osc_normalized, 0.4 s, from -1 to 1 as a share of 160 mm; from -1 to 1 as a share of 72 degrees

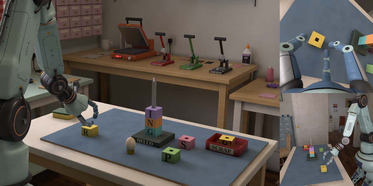R 448 80 92, 69 -6 -72, -8 -100 1, 47, tips 0 -63 147, 13 8 147, -13 8 146. Base. Camera -663 -801 586, 83 49 -27, 51 -86 1

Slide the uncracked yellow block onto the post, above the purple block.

[0.042, 0.016, -0.138, 0.000, 0.000, 0.000, 0.34, 0.000, 0.000, 0.000, 0.000, 0.000, 0.000, 0.000, 0.000, 0.000, 0.000, 0.000, 0.000]
